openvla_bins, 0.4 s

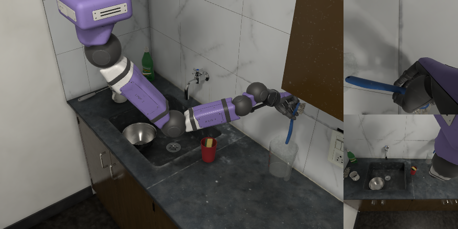R 483 2 1458, 68 70 21, 41 -60 69, 5, tips 15 36 122, 24 59 122, 7 53 123, -8 29 64, -17 31 56. Base. Camera 2039, -3 -81 -59

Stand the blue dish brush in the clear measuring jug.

127 149 149 133 124 134 0 128 128 128 128 128 128 128 128 128 128 128 128 128 128 128 128 128 128
